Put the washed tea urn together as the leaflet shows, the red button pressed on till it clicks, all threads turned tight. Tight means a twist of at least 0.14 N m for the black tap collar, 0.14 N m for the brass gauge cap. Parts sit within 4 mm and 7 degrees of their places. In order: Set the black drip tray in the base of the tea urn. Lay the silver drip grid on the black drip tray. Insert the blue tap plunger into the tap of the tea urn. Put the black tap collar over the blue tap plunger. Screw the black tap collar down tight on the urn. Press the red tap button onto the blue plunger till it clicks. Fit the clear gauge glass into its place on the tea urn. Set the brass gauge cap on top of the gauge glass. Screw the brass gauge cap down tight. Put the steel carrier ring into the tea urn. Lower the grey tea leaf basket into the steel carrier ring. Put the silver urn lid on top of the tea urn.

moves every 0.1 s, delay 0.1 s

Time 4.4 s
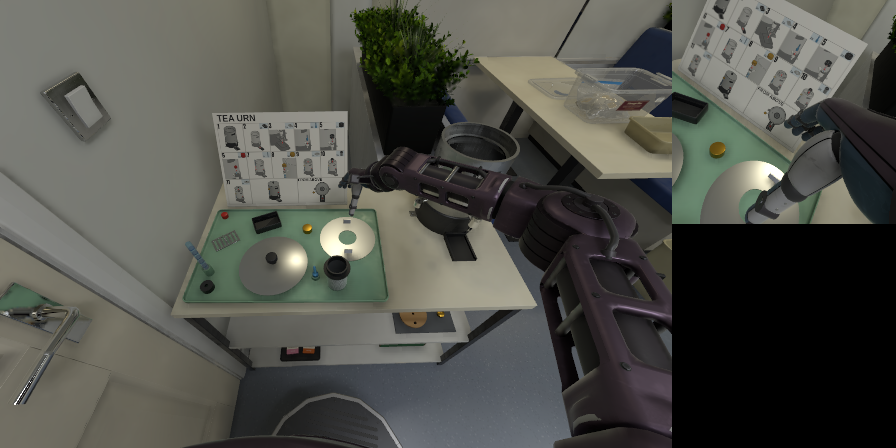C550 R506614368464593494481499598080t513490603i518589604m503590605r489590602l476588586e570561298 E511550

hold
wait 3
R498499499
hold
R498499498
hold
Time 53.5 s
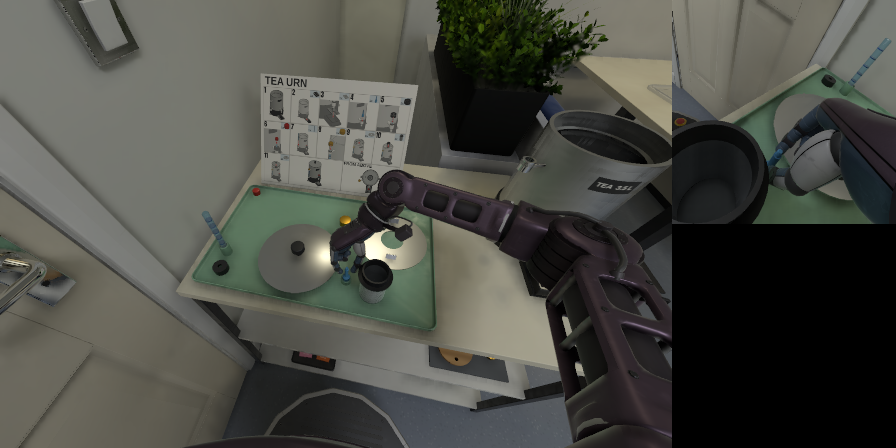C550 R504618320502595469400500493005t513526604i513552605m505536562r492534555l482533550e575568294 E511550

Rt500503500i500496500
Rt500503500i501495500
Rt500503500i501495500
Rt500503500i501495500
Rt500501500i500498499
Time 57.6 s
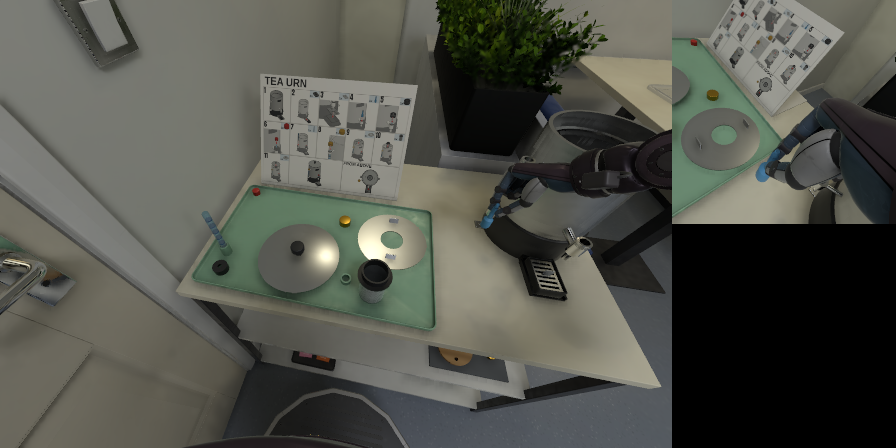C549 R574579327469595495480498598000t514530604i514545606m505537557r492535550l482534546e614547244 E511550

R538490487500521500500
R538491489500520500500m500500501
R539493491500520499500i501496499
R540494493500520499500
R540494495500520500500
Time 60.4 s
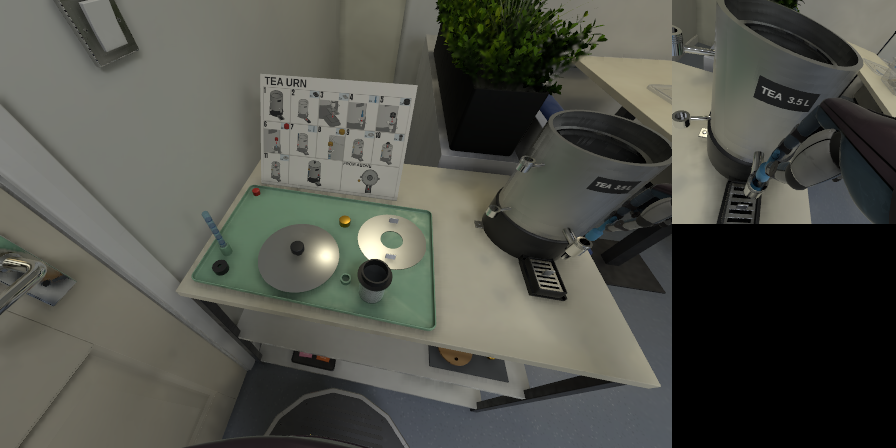C549 R617582320474595519552497586000t513529605i514545606m505537557r492535550l482534546e616550225 E511550

R499503500
R499503500
R499503500
R499503500
R499503500
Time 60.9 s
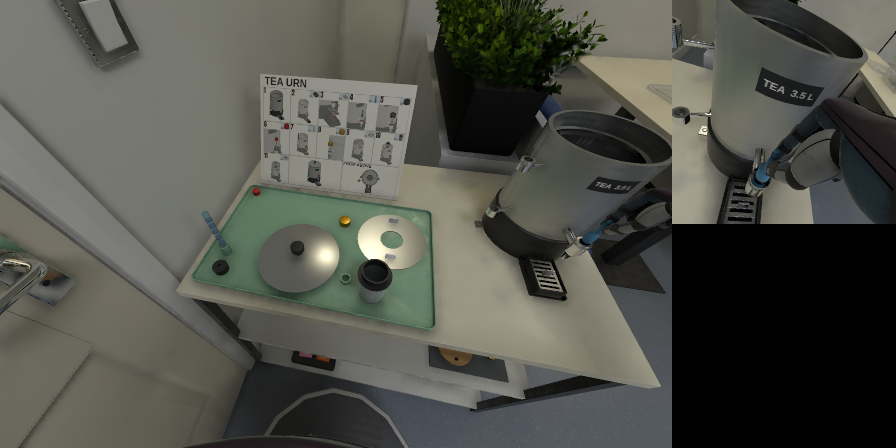C549 R617584320474595519552497586000t513529605i514545606m505537557r492535550l482534546e616551225 E511550

R499503500
R499503500
R498504500
R498505500
R499506500
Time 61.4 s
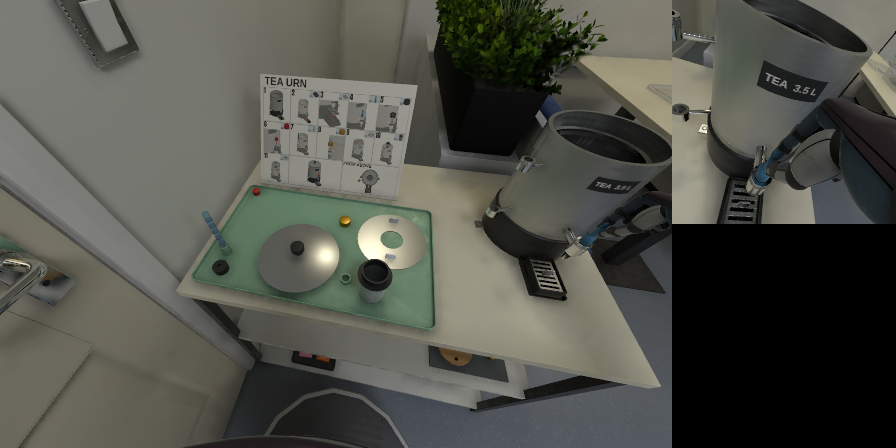C549 R617586320474595519552497586000t513529605i514545606m505537557r492535550l482534546e616551225 E511550

R499506499
R499506499
R499506500
R499506500
R499505500
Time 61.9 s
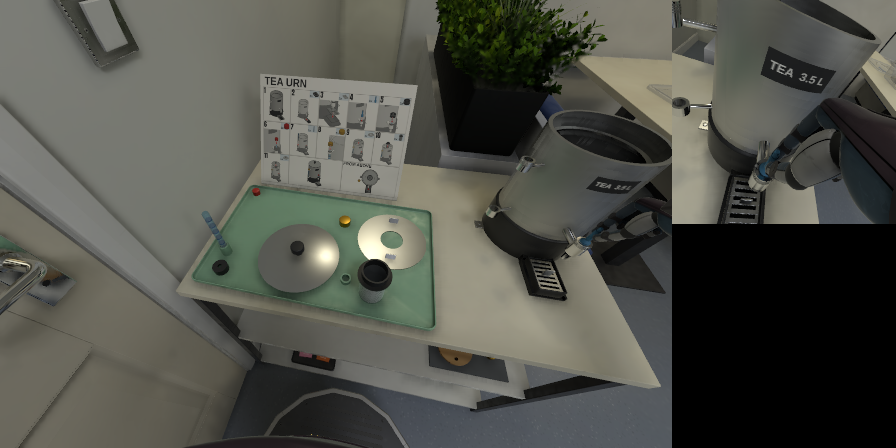C549 R617589320474595519552497586000t513529605i514545606m505537557r492535550l482534546e616551224 E511550

R499504500
R499503500
R499503500
hold
R499501500
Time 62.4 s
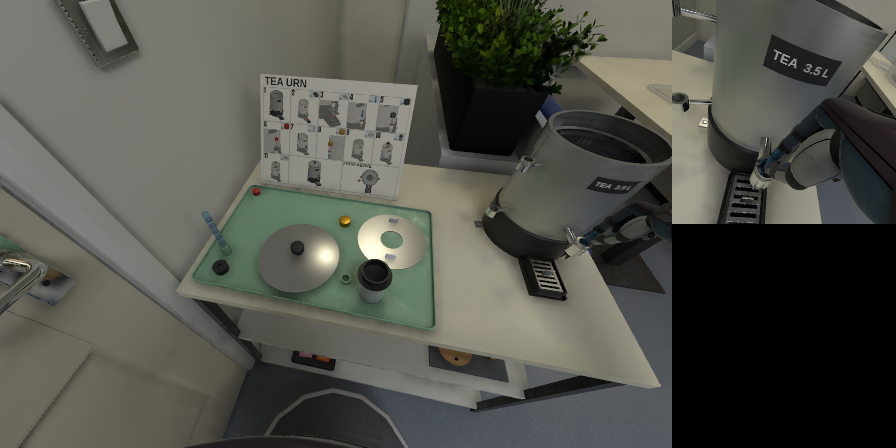C549 R617591320474595519552497586000t513529605i514545606m505537557r492535550l482534546e616552224 E511550

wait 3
Rt500503499i500496499
Rt500501500i500499500
Rt500499500i500501500
Rt500497500i500503500
Rt500495500i500505500
Rt500490500i499512499m500500502r500500502l500500501
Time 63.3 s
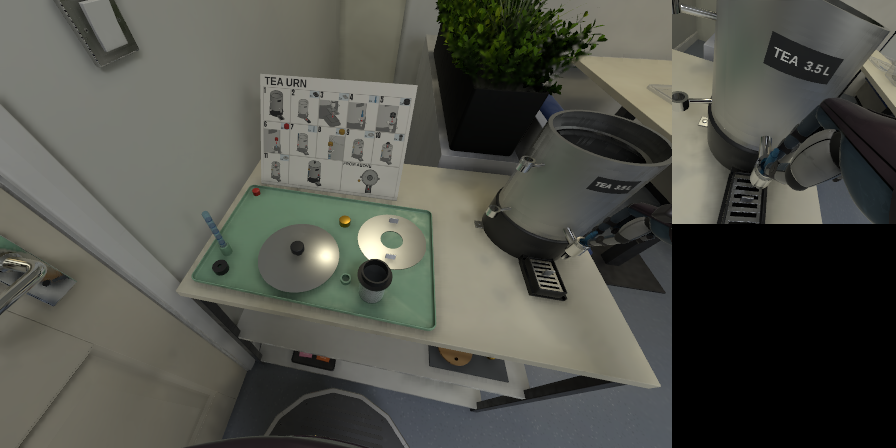C549 R617592320474595519552497586002t513527605i514547606m505537557r492535550l482534546e616552224 E511550

Rt500494500m500499503r500500503l500499503
Rm500499503l500499503
Rm500500503l500500503
Rr500500502
hold
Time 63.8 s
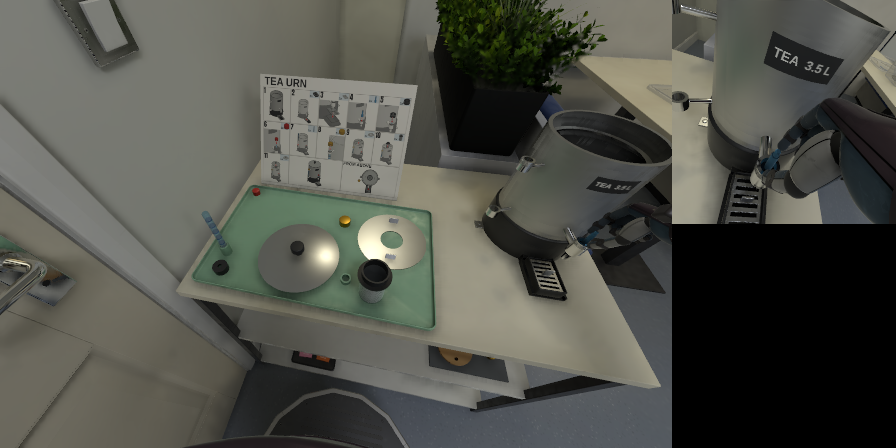C549 R617592320474595519552497586014t513520605i513559605m505537562r492535554l482533550e616552224 E511550

hold
R499489500t500494500i500506500r500499501
R497478499t500487500i500513500
R490469497500502500500
R480469494500504500500
R464479489500508500500
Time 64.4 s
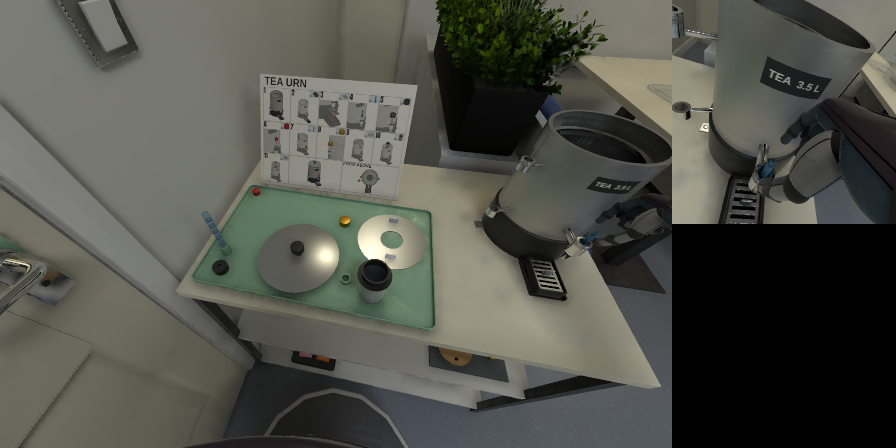C549 R614583320474595520553497585032t513509605i513570605m505537562r492534555l482533550e616550224 E511550

R452493487500510500500
R450508496499510500500
R457519509499509500500
R470526521499507501500
R481527526500505501500
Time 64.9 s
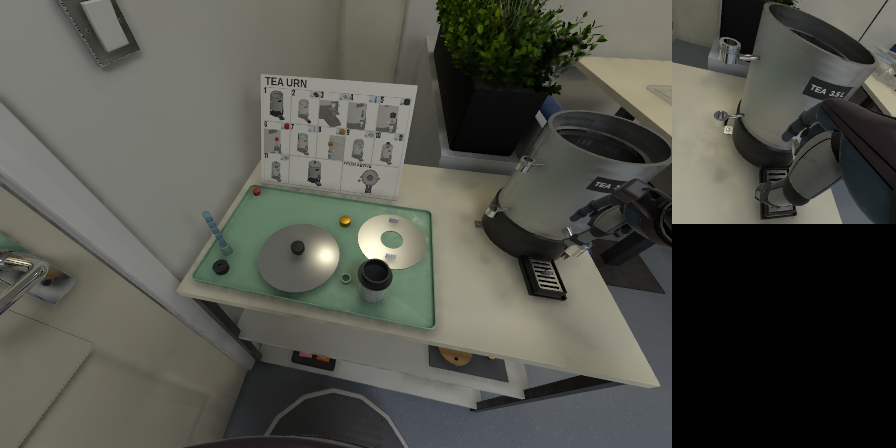C549 R594584319478595523566497575034t513507605i513571605m505537562r492534555l482533550e616551231 E511550

R488524524500503500500
R492518519500502500500
R495510511
R498504504500501500500
hold
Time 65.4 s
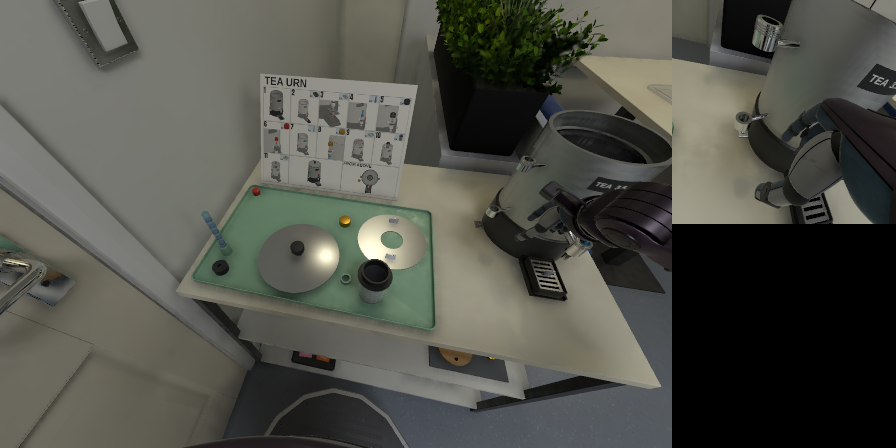C549 R590593328478595523569498572034t513507605i513571605m505537562r492534555l482533550e615553240 E511550

hold
hold
R499499500 B499501504
B495505515
B489510530
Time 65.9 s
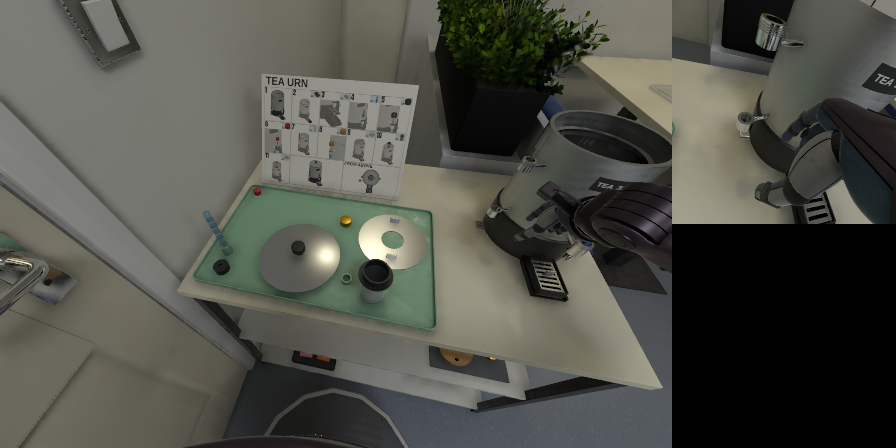C550 R590594328478595523569498572034t513507605i513571605m505537562r492534555l482533550e614553240 E511550

B484515545
B480519558
B477521566
B475522571
B475522571
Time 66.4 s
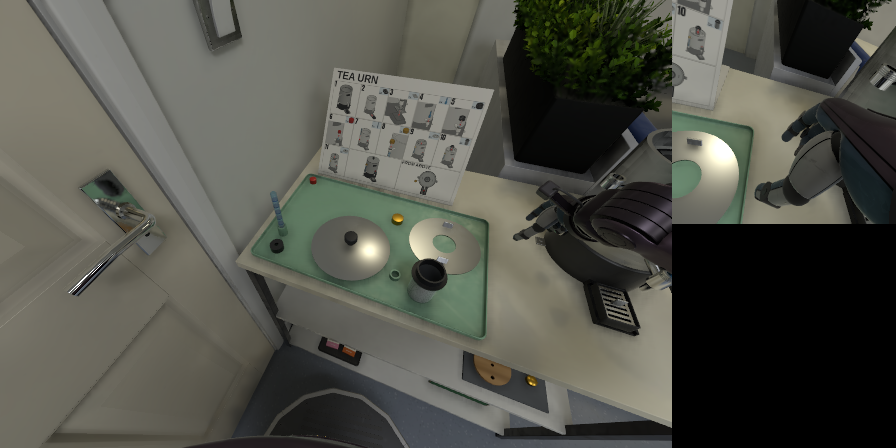C550 R590593328479595523569498572034t513507605i513571605m505537562r492534555l482533550e615553240 E511550

B477521566
B479519559
B484515546
B489511533
B495506517
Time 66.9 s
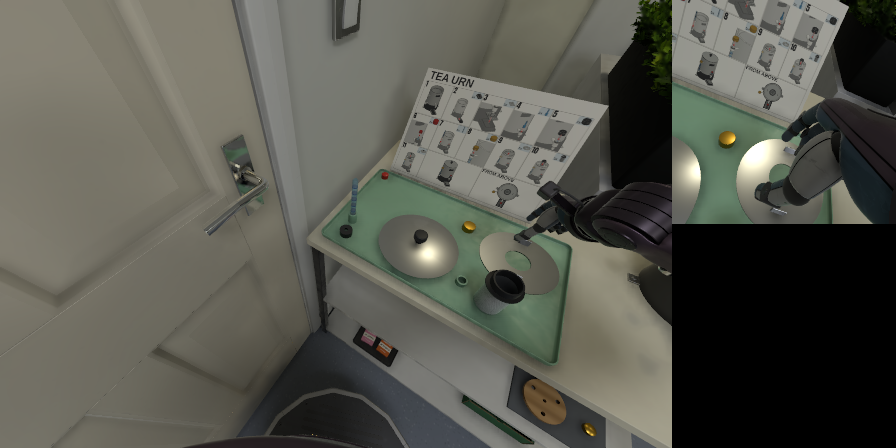C549 R590593328479595524569498572034t513507605i513571605m505537562r492534555l482533550e615553240 E511550

hold
hold
hold
hold
R489501502500502500500
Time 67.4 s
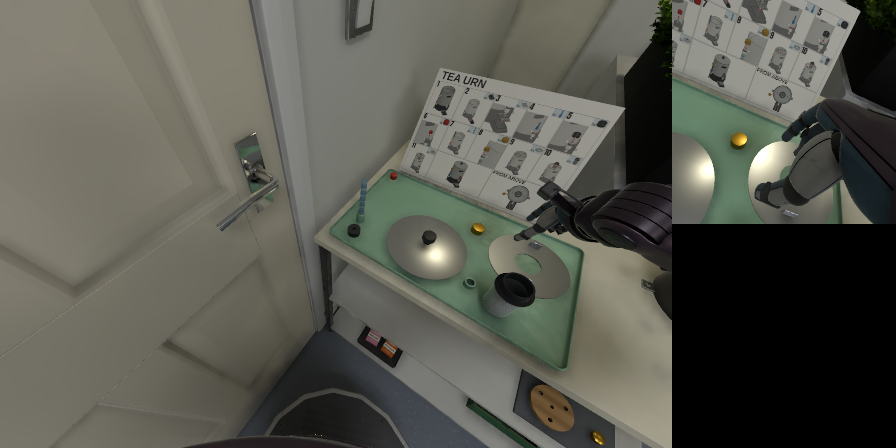C549 R590593328479595524569498572034t513507605i513571605m505537562r492534555l482533550e615553240 E511550

R480504505500504500500
R468507508500507500500
R460508510500509500500e489501540
R453510511499510500500
R451510512499510500500
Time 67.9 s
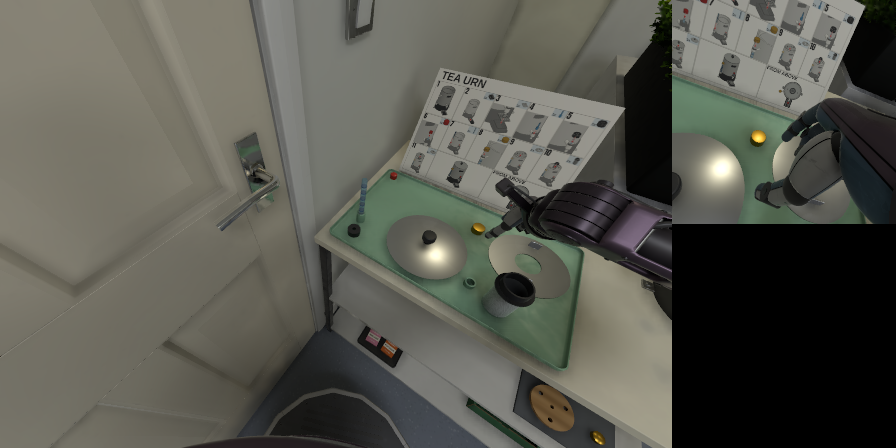C549 R577596331481595526576498564034t513507605i513571605m505537562r492534555l482533550e612554251 E511550

R449510513499510500500e466449560
R449509513500512500500e452443563
R448510513500513500500e441453561
R447512513499513500500e435468555
R446512514499513500500e430479549
